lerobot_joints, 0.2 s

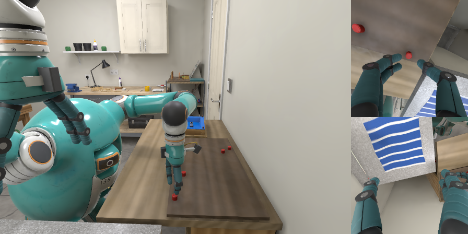R joints 49 140 1 102 -36 107 113, 300 -366 310, 0 0 -100, 0 100 0, 126, tips 0 -75 146, 12 74 147, -12 74 147. L joints 119 28 -70 91 -81 95 26, 427 -77 70, 0 0 -100, 45 -89 0, 32, tips 0 25 146, 12 -24 147, -12 -24 146. Torso joints 419. Base. Camera 557 -568 454, -24 92 -30, 97 25 0
{"right_j1.pos": 49.3, "right_j2.pos": 139.9, "right_j3.pos": 1.0, "right_j4.pos": 101.9, "right_j5.pos": -36.4, "right_j6.pos": 106.6, "right_j7.pos": 113.1, "right_grip.pos": 100, "right_thumb_x.pos": 0.0, "right_thumb_y.pos": -74.9, "right_thumb_z.pos": 145.6, "right_index_x.pos": 11.5, "right_index_y.pos": 73.6, "right_index_z.pos": 146.7, "right_middle_x.pos": -11.5, "right_middle_y.pos": 73.6, "right_middle_z.pos": 146.7, "left_j1.pos": 119.1, "left_j2.pos": 28.4, "left_j3.pos": -70.2, "left_j4.pos": 90.8, "left_j5.pos": -80.6, "left_j6.pos": 94.8, "left_j7.pos": 25.5, "left_grip.pos": 25, "left_thumb_x.pos": 0.0, "left_thumb_y.pos": 25.1, "left_thumb_z.pos": 145.5, "left_index_x.pos": 11.5, "left_index_y.pos": -24.0, "left_index_z.pos": 146.5, "left_middle_x.pos": -11.5, "left_middle_y.pos": -24.0, "left_middle_z.pos": 146.5, "t1.pos": 419.0, "forward.pos": 0.0, "left.pos": 0.0, "turn_left.pos": 0.0}

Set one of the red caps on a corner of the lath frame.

{"right_j1.pos": 49.3, "right_j2.pos": 139.9, "right_j3.pos": 1.0, "right_j4.pos": 101.9, "right_j5.pos": -36.4, "right_j6.pos": 106.6, "right_j7.pos": 113.1, "right_grip.pos": 100, "right_thumb_x.pos": 0.0, "right_thumb_y.pos": -74.9, "right_thumb_z.pos": 145.6, "right_index_x.pos": 11.5, "right_index_y.pos": 73.6, "right_index_z.pos": 146.8, "right_middle_x.pos": -11.5, "right_middle_y.pos": 73.6, "right_middle_z.pos": 146.8, "left_j1.pos": 118.8, "left_j2.pos": 28.4, "left_j3.pos": -70.4, "left_j4.pos": 90.9, "left_j5.pos": -80.9, "left_j6.pos": 94.5, "left_j7.pos": 25.6, "left_grip.pos": 25, "left_thumb_x.pos": 0.0, "left_thumb_y.pos": 25.3, "left_thumb_z.pos": 145.5, "left_index_x.pos": 11.5, "left_index_y.pos": -23.6, "left_index_z.pos": 146.8, "left_middle_x.pos": -11.5, "left_middle_y.pos": -24.3, "left_middle_z.pos": 146.6, "t1.pos": 419.0, "forward.pos": 0.0, "left.pos": 0.0, "turn_left.pos": 0.0}
